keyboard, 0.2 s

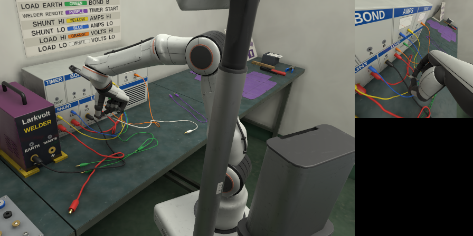R -261 596 1042, -23 97 3, 46 9 88, 0, tips 25 53 154, 26 77 156, 9 64 89, -14 61 80, -31 59 72. Base. Camera 717, 4 49 87, 100 -8 0

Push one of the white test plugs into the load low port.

> a9 f7 w25 i4 e8 j1
